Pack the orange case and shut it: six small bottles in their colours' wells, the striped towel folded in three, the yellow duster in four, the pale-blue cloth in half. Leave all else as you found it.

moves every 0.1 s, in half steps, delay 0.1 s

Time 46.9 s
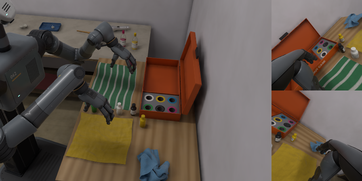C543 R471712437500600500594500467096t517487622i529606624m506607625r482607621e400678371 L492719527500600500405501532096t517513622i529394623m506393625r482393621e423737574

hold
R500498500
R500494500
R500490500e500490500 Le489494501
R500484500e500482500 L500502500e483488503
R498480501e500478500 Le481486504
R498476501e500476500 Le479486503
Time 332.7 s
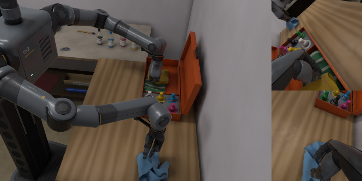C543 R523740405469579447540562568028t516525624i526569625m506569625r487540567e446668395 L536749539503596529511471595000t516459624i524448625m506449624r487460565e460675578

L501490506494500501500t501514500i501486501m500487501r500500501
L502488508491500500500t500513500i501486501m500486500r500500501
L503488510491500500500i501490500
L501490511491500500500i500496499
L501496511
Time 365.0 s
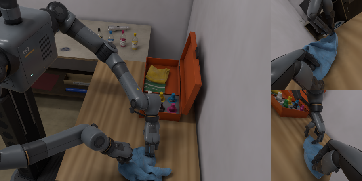C543 R496746402500600500598500520000t515540624i524552625m506546624r486543556e392683360 L525756425500600497492503600040t517481623i526425625m506425625r487460567e473690521

L500502496t500495500i500505500m500505500
L501502493m500505500
L501502493t500495500i500505500m500505500
L501502493t500496500i500505500m500505500
L501502493t500496500i500505500m500505500
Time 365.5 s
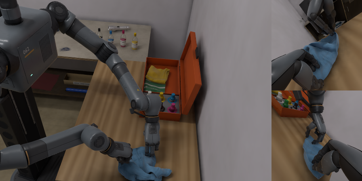C543 R496747402500600500598500520000t515540624i524552625m506546624r486543556e392683360 L525756424500600497492503600032t516478624i526430625m506430625r487460567e474690520

L501502493t500495500i500505500m500505500
L501502493t500495500i500505500m500505500
L501502493t501495500i500505500m500505500
L501502493t501494500i500505500m500505500
L501504493t501494500i499505500m500505500
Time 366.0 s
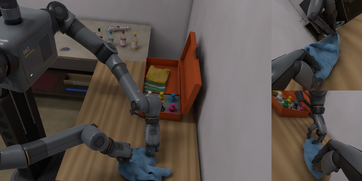C543 R496746402500600500598500520000t515540624i524552625m506546624r486543556e392683360 L525756422500600497492503600021t516474624i525437625m506437625r487460567e474690518

L501504493t500494500i499505500m500505500
L500504496t500493500i499506500m500506500
Lt500493500i499506500m500506500
Lt500492499i499506499m500506499
Lt500491499i499507499m500506500
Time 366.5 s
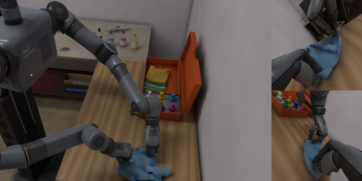C543 R496746402500600500598500520000t515540624i524552625m506546624r486543556e392683360 L525756421500600497493503600005t516468625i524446625m506446625r487460567e474689516

Lt500492499m500505500
Lt501492499
Lt501488496i500505498m500505497r500500499
Lt502480493i499509496m500509495r500500497
Lt503474490i499512495m500512493
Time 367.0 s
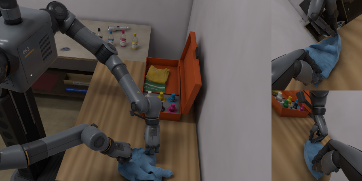C543 R496746402500600500598500520000t515540624i524552625m506546624r486543556e392683360 L525756421500600497493503600000t516465625i524449625m506450626r487460566e474689516

Lr500500497
Lr500500497
L500502500r500500497
L501498502r500500497
L501494502r500500497
L501488502
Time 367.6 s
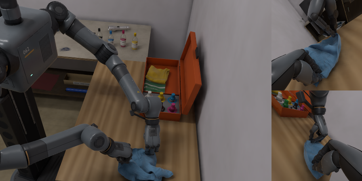C543 R496747402500600500598500520000t515540624i524552625m506546624r486543556e392683360 L525756421500600497493503600000t516465625i524450625m506451625r487460561e474689516

L499482503r500499498
L499480503
L499480503r500499499
L499480503r500499499
L500482504r500499499
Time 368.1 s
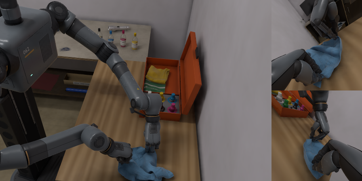C543 R496747402500600500598500520000t515540624i524552625m506546624r486543556e392683360 L525752422500600497493503600000t516464625i524450625m506451625r487459558e474689519

L499486503r500499499
L501492502
L500496500
hold
hold
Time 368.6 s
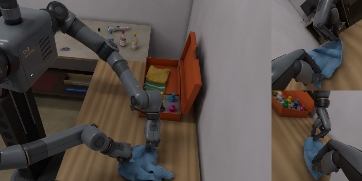C543 R496747402500600500598500520000t515540624i524552625m506546624r486543556e392683360 L525749422500600497492503600000t516464625i524450625m506451625r486457557e475688520

hold
hold
R503492501 L498492505500492500500e503498517
R507482501500502500500 L495480512500484500500
R510472501499506498500 L491470521501476502500
R511466503500506500500 L490462527503468501500
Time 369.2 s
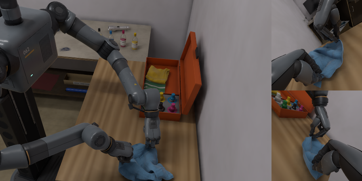C543 R497744402500600500598500518000t515540624i524552625m506546624r486543556e393682360 L524746424501600497484503599000t516464625i524450625m506451625r486457557e475688524

R513464502500506500500 L489458529503464501500
R514462501500508500500 L488458528503464501500
R513464502500508500500 L489458525503464501500
R513464502500506500500 L489458525503464501500
R514462501500506500500 L489458525501464502500
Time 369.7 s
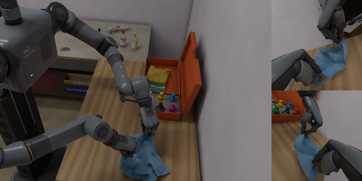C543 R501734403500600500599500512000t515540624i524552625m506546624r486543556e395681359 L521734431501600499453501588000t516464625i524449625m506451625r486457557e473691535

R514458501498506501500 L491456524501464502500
R514456501498508501500 L491456524501466502500
R514454501500508500500e517484497 L492454523501466502500
R514452501500508500500e519480496 L491452521502464499500
R512450500500510500500 L491452521502464499500
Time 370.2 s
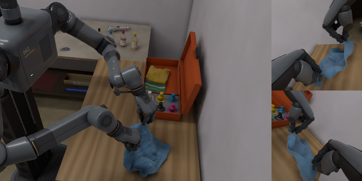C543 R505723403500600500600500505000t515540624i524552625m506546624r486543556e400678359 L519722438500600499426501567000t516464625i524449625m506451625r486457557e471693539

R512450500500510500500 L490452519501464502500
R513452502500508500500 L490452519501466502500
R513452502500508500500 L491450517502466499500
R512450500500508500500 L493450516502468499500e512488481
R507448501 L494448513501472502500
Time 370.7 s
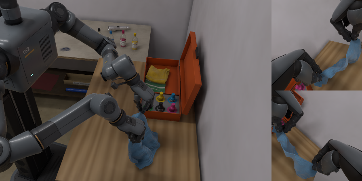C543 R508709403500600500600500496000t515540624i524552625m506546624r486543556e405674359 L517709443501600499408501539000t516464625i524449625m506451625r486457557e471693537

R505448502500504500500 L494444510501476502500
R505446502 L495444507500478500500
R505448502500502500500 L497444506502480499500
R504456502498502501500 L496456505503484501500
R503470501498502501500 L497468502501490502500
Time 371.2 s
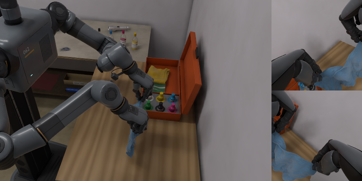C543 R510695404500600500600500493000t515540624i524552625m506546624r486543556e409669359 L515694446500600500402501519000t516464625i524449625m506451625r486457557e474690531

R501486502500502500500 L499484503500494500500
R500494500 L501494502
hold
hold
hold
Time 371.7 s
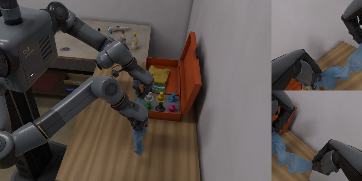C543 R510692404500600500600500492000t515540624i524552625m506546624r486543556e411667359 L515691447500600500401500515000t516464625i524449625m506451625r486457557e475688528

hold
hold
hold
hold
hold
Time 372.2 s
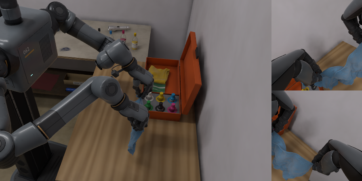C543 R510692404500600500600500492000t515540624i524552625m506546624r486543556e411668359 L515691447500600500401500515000t516464625i524449625m506451625r486457557e475688528

hold
hold
hold
hold
hold
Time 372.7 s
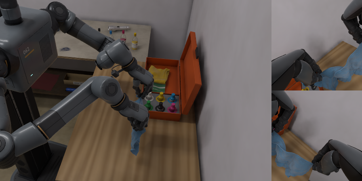C543 R510692404500600500600500492000t515540624i524552625m506546624r486543556e411668359 L515691447500600500401500515000t516464625i524449625m506451625r486457557e475688528

hold
hold
hold
hold
hold
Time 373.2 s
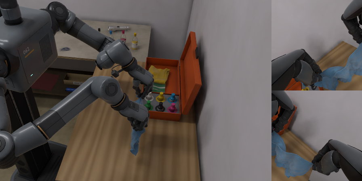C543 R510692404500600500600500492000t515540624i524552625m506546624r486543556e411668359 L515691447500600500401500515000t516464625i524449625m506451625r486457557e475688528

hold
hold
hold
hold
hold
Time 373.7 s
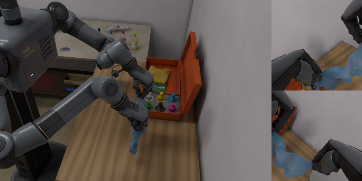C543 R510692404500600500600500492000t515540624i524552625m506546624r486543556e411668359 L515691447500600500401500515000t516464625i524449625m506451625r486457557e475688528

hold
hold
hold
hold
hold
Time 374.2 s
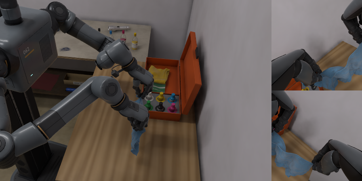C543 R510692404500600500600500492000t515540624i524552625m506546624r486543556e411668359 L515691447500600500401500515000t516464625i524449625m506451625r486457557e475688528

hold
hold
hold
R503500501 L500500500
R509500500 L509500500
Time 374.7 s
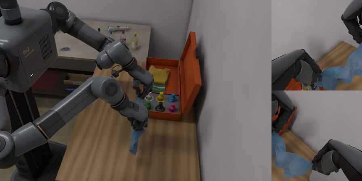C543 R510692404500600500600500492000t515540624i524552625m506546624r486543556e411668359 L515691447500600500401500515000t516464625i524449625m506451625r486457557e475688528

R520500498 L521500500
R533502497 L533502502
R542504497 L543502503
R546502497 L548502503
R546502497 L548504503
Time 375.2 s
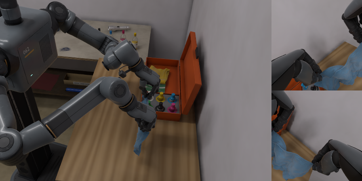C543 R518693403500600500600500492000t515540624i524552625m506546624r486543556e416668362 L523691447500600500401500515000t516464625i524449625m506451625r486457557e476687528

R545502498 L545504502
R545502498 L545502502e510482501
R544500496 L545502502
R545500495 L545502502
R546502497 L545502502
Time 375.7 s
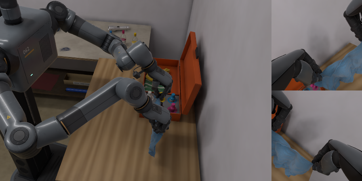C543 R530693402500600500600500492000t515540624i524552625m506546624r486543556e425667367 L536693447500600500401500515000t516464625i524449625m506451625r486457557e479683528

R545502498 L544502500
R535502496 L535502501
R524502498 L526500501
R512500500
hold
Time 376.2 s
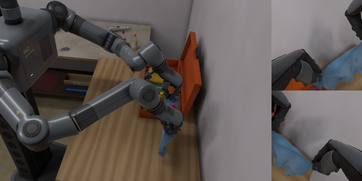C543 R540694401500600500600500492000t515540624i524552625m506546624r486543556e432665373 L546693447500600500401500515000t516464625i524449625m506451625r486457557e481679526

hold
L500500500
hold
hold
hold
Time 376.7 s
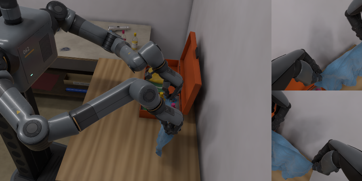C543 R540694401500600500600500492000t515540624i524552625m506546624r486543556e432665373 L546693447500600500401500515000t516464625i524449625m506451625r486457557e481679526

hold
hold
hold
hold
hold
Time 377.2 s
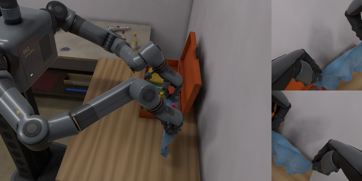C543 R540694401500600500600500492000t515540624i524552625m506546624r486543556e432665373 L546693447500600500401500515000t516464625i524449625m506451625r486457557e481679526

hold
hold
hold
hold
hold
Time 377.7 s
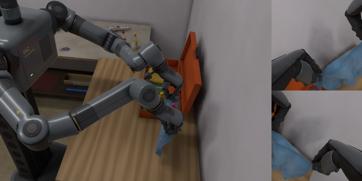C543 R540694401500600500600500492000t515540624i524552625m506546624r486543556e432665373 L546693447500600500401500515000t516464625i524449625m506451625r486457557e481679526

hold
hold
hold
hold
hold
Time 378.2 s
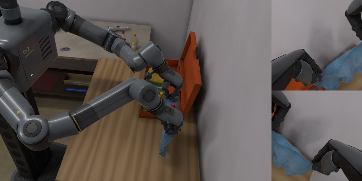C543 R540694401500600500600500492000t515540624i524552625m506546624r486543556e432665373 L546693447500600500401500515000t516464625i524449625m506451625r486457557e481679526

hold
hold
hold
hold
hold
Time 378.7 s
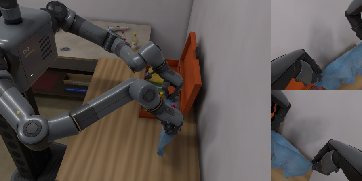C543 R540694401500600500600500492000t515540624i524552625m506546624r486543556e432665373 L546693447500600500401500515000t516464625i524449625m506451625r486457557e481679526

hold
hold
hold
hold
hold
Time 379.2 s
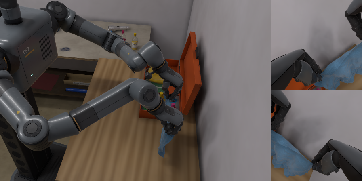C543 R540694401500600500600500492000t515540624i524552625m506546624r486543556e432665373 L546693447500600500401500515000t516464625i524449625m506451625r486457557e481679526

R497506499 L498506501
R496514500 L496516500
R491524500e492506493 L491526500
R487530501 L485530502
R476528502501500497500 L474528503499500498500
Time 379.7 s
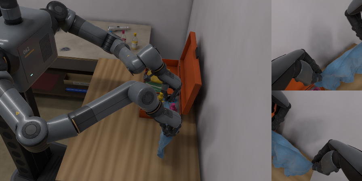C543 R539698401500600500600500492000t515540624i524552625m506546624r486543556e431666373 L544697447500600500401500515000t516464625i524449625m506451625r486457557e480681526

R465524504500500496500 L465524504500500496500
R459520505500500496500 L459522505500500496500
R457520506500500496500 L459520505500500496500
R459520505500500496500 L459520505500500496500
R461520504500500496500 L459520505500500496500e485518522
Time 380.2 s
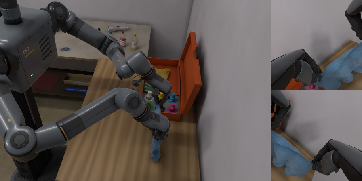C543 R529704402504600499600496492000t515540624i524552625m506546624r486543556e423672368 L535703448504600499401504515000t516464625i524449625m506451625r486457557e475688531

R461522504500500496500 L460522507500500496500e487516521
R459524505500500496500 L462524506500500496500
R459526505500500496500 L459528505500500496500
R459528505502500495500 L458528503500500496500
R461530504502500495500 L461530504500500496500
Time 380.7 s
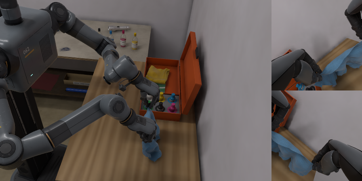C543 R519711404509600499599491492000t515540624i524552625m506546624r486543556e412676363 L524710450509600499402509515000t516464625i524449625m506451625r486457557e471693537

R461530504500500496500e461510488 L461532504500500496500
R462532506500500496500e462508489 L461532504499500494500
R462532506500500496500 L462532506499500494500
R461532504500500496500 L462532506500500496500
R461532504499500494500 L461534504500500496500
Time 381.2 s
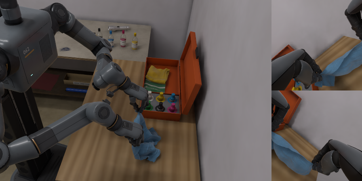C543 R508719405514599499599486492000t515540624i524552625m506546624r486543556e401680360 L514719451514599498402514515000t516464625i524449625m506451625r486457557e465699542

R461532504499500494500 L461534504499500494500
R462532506502500495500 L461532504499500494500e482510517
R464532505502500495500 L462532506502500495500
R463532503499500494500 L462532506502500495500
R464532502499500494500 L464530505499500494500
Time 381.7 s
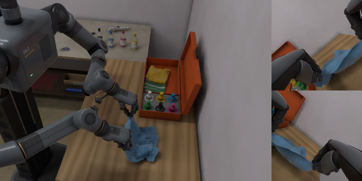C543 R498728406520598499598480492000t515540624i524552625m506546624r486543556e389684360 L503727452519598497403520515000t516464625i524449625m506451625r486457557e459703546

R465530504499500494500 L467530503499500494500
R468528504499500494500 L467530503499500494500
R471528505502500495500 L470528503499500494500
R471528505502500495500 L470528503499500494500
R470528503499500494500 L470528503500500496500
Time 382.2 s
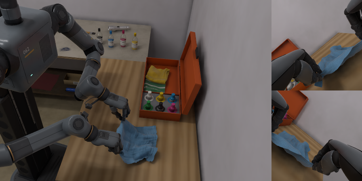C543 R490735407525597498597475492000t515540624i524552625m506546624r486543556e378688362 L495734453525597496404525515000t516464625i524449625m506451625r486457557e453706549

R470528503499500494500e464508509 L470528503499500494500e488504507
R471528502501500493500e464508509 L470528503499500494500e489504509
R471528502501500493500e463510512 L468530504499500494500
R470528503499502494500 L470528503499500494500
R469528502499502494500 L470526503499500494500
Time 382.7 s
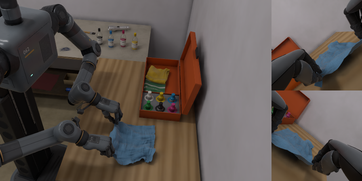C543 R481744408531595498595469493000t515540624i524552625m506546624r486543556e368691365 L486743454531595495406531514000t516464625i524449625m506451625r486457557e449708551

R470528503499500494500 L470526503500500496500
R474524503502500495500 L472524504500500496500
R478520501502500495500 L476520502499500494500
R479518500499500494500 L479520503499500494500
R480516502499500494500 L479518503500500496500
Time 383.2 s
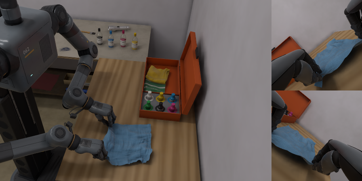C543 R474750409536593497593464492000t515540624i524551625m506546624r486543556e358694370 L479749455536593494408537514000t516464625i524449625m506451625r486457557e445710551

R480516502500500496500 L479518503500500496500
R480518502500500496500 L479518503500500496500
R483514503500500496500 L483514503500500496500e497500499
R487510501 L489510501
R494506501
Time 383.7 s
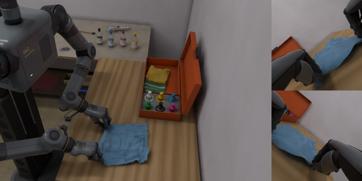C543 R469754409540591497591460493000t515540624i524551625m506546624r486543556e351696375 L474753455540591494410540514000t516464625i524449625m506451625r486457557e442711551

L498502501500500500500
R500500500 L500500500
hold
Rt503518494i499489496 Lt503475491m500510495
R500498500499500503500t502509497i500497499m500502499r500499503 L500498500500500504500t502485494i500503498m500501497r500501502
R500496500500500509500t502491500i501512501m500515502r500499505 L500496500500500509500t501503498i501487501m500485500r500502506
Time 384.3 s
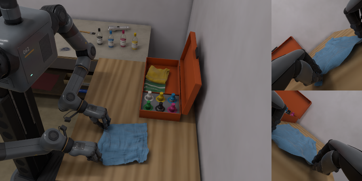C543 R468755409540592497591460493000t515540624i524551625m506546624r486543556e350696376 L474754455540592494409540514000t516464625i524449625m506451625r486457557e442711551

R500494500502500515500t502481500i502522500m500524501r500497507 L500494500502500515500t500517499i502476500m500476500r500501506
R500494500502500520500t501477500i502522499m500527502r500499506 L500492500504500519500t500521500i502477500m500479500r500501506
R499490503502500520500m500516500r500499505 L500488500504500519500t500516500m500485500r500501505
R499486503502498520500t500493499m500507499r500500504e538474465 L500486500504498519500t500506500m500494500
R503482501501498518500e539472467 L503482501503498517500r500500502
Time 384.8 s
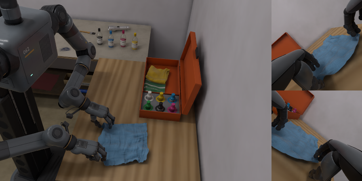C543 R468753410526597498596474492040t517519624i526574625m506575625r487541565e356692369 L473752456526597496404526514040t517482623i526425625m506425624r487460565e442711552

R505478502500498516500 L504478500502498515500
R508476502501498513500 L508476502501496513500
R510476501501498513500 L512476500501496513500
R521480504501498513500 L519480501501496511500
R532486505500498509500 L529486502502496508500e516496491
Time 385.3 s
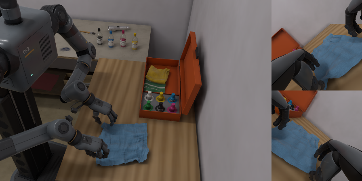C543 R470747410512599499599488494041t517518623i526575625m506575624r487541567e365686362 L475746456512599498401512512042t517482624i526424625m506425624r487460567e443711550

R541492504499498507500 L535492501501494506500e518494492
R546498504500496504500 L539498501500494504500
R546500504500496504500 L539500501500496504500
R544500505500498504500 L539500503500496504500
R546498504 L538500502500496504500
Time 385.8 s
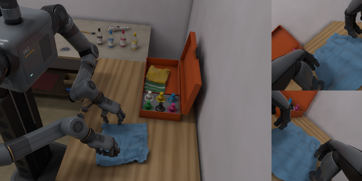C543 R480746411507600500600493496041t517518623i526575625m506575624r487541567e378687362 L484745456507600500401507508042t517482624i526424625m506425624r487460567e446710548

R543500503499498503500 L538502502499496503500
R540508502500498504500 L535508501499496503500
R536516503 L532514500
R529522502501500502500 L525520500500498500500
R522526502 L519524501500496500500
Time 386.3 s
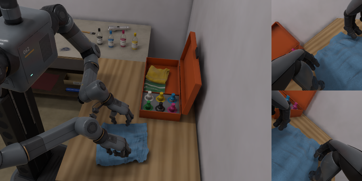C543 R491748412503600500600497497041t517518623i526575625m506575624r487541567e389690364 L493747456504600500400504505042t517482624i526424625m506425624r487460567e449709547

R516522500498500501500 L513522499
R512516500 L511516499
R505508502500500500500
hold
hold
